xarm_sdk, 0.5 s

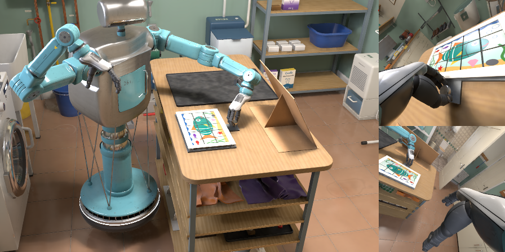R 360 -400 363, 0 0 -100, 92 38 0, 96, tips 15 -12 123, 21 106 124, 4 106 125. L 625 167 37, 0 0 -100, 5 100 0, 22, tips 17 -27 125, 24 -64 125, 7 -65 125. Base. Camera 1395 -1398 1050, -47 72 -52, 83 56 2
right.set_servo_cartesian([359.7, -399.6, 363.1, -179.9, 0.1, 112.6])
right.set_gripper_position(850)
right.move_thumb(15.1, -12.1, 123.1)
right.move_index(21.2, 105.7, 124.2)
right.move_middle(4.1, 106.4, 125.3)
left.set_servo_cartesian([624.7, 167.2, 37.0, -179.8, 0.2, 177.0])
left.set_gripper_position(199)
left.move_thumb(16.7, -27.3, 124.6)
left.move_index(24.4, -64.3, 125.4)
left.move_middle(6.8, -65.2, 125.1)
base.move(0.0, 0.0, 0.0)

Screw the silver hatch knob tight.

right.set_servo_cartesian([360.2, -399.9, 362.8, -179.9, 0.1, 112.6])
right.move_thumb(15.0, -12.0, 123.1)
right.move_index(21.2, 105.6, 124.3)
right.move_middle(4.0, 106.3, 125.3)
left.set_servo_cartesian([626.1, 166.0, 36.5, -180.0, 0.0, 196.6])
left.set_gripper_position(277)
left.move_thumb(16.2, -22.2, 124.5)
left.move_index(24.5, -70.1, 125.5)
left.move_middle(6.8, -70.1, 125.1)
